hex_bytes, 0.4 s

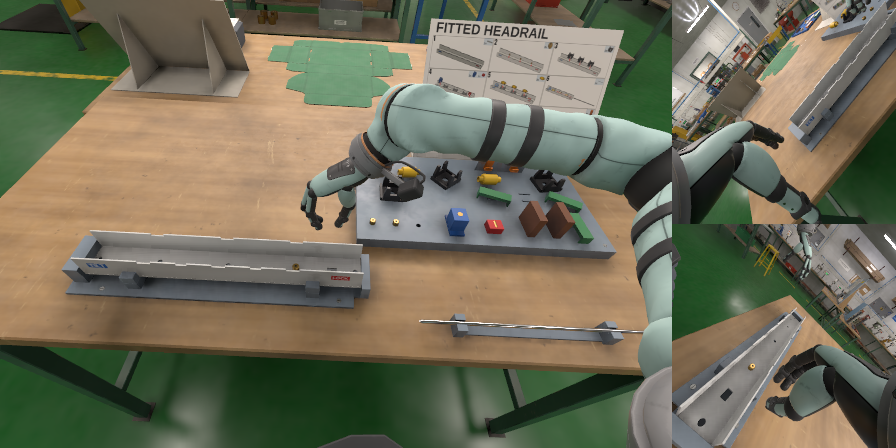R 6 382 331, 0 100 -6, -100 0 3, 18, tips 12 24 105, 20 54 105, 5 54 105. L -430 334 155, 0 100 0, -13 0 -99, 81, tips 13 10 103, 18 -89 104, 3 -90 105. Base. Head -18 42. Camera 467, 3 76 65, 100 -4 0

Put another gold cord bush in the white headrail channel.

51E3208517F476B801C7080080080080080080080080080080E7FB7FB800800800000800800800800800800800800800800800800800800
